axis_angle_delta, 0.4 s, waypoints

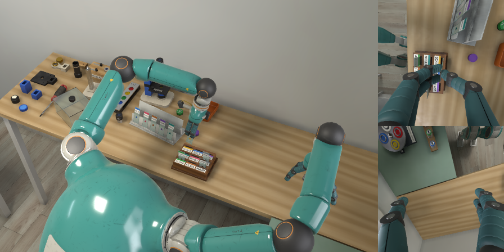R 435 -422 1080, 0 0 -100, 0 100 0, 126, tips 0 -75 146, 12 74 147, -12 74 147. L 489 82 932, -11 16 -98, 96 27 -6, 0, tips 0 7 144, 12 -5 146, -12 -6 146. Base. Camera -382 -601 2140, 53 43 -73, 63 -78 1

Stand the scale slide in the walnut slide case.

right position: 0.0 0.0 0.0
left position: 0.0 0.0 -0.4; rotation: -0.77 0.36 -0.52 0.3; thumb: 0.0 -1.8 -1.0; index: 0.0 1.4 -0.7; middle: 0.0 1.4 -0.7
base: 0.0 0.0 0.0
